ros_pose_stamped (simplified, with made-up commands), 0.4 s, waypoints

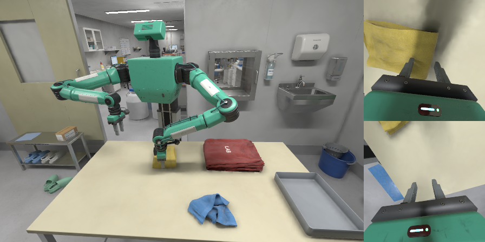R 383 -137 200, 0 1 -100, 100 4 0, 41. L 414 156 44, -21 -8 -97, 91 34 -23, 56. Base. Camera 1143 513 679, -87 -27 -42, -28 96 -4
right_pose: {position: {x: 0.3835, y: -0.1369, z: 0.2002}, orientation: {x: -0.693, y: -0.721, z: -0.002, w: 0.002}}
right_gripper: {position: 0.0408}
left_pose: {position: {x: 0.4138, y: 0.1557, z: 0.0439}, orientation: {x: -0.569, y: -0.815, z: 0.093, w: 0.065}}
left_gripper: {position: 0.0556}
base: {forward: 0.0000, left: 0.0000, turn_left: 0.000}

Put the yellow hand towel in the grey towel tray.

right_pose: {position: {x: 0.3837, y: -0.1370, z: 0.2002}, orientation: {x: -0.693, y: -0.721, z: -0.002, w: 0.002}}
left_pose: {position: {x: 0.4129, y: 0.1558, z: 0.0217}, orientation: {x: -0.569, y: -0.815, z: 0.093, w: 0.063}}
base: {forward: -0.0002, left: -0.0001, turn_left: 0.000}
